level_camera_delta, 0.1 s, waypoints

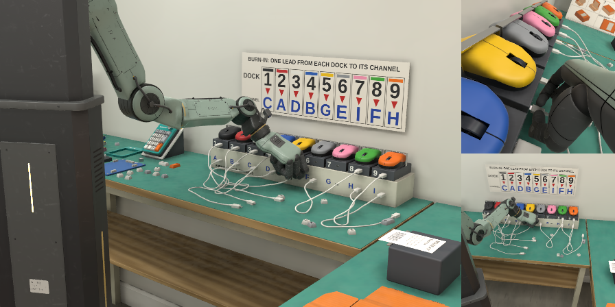R 189 523 1778, 21 94 26, 76 1 -65, 1, tips 20 42 128, 24 69 131, 8 54 76, -14 51 68. Base. Camera 552, 0 24 97, 100 0 0

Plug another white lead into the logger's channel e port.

R503498507500500500499t505519490i504482488m500500501r500500500 B500500501
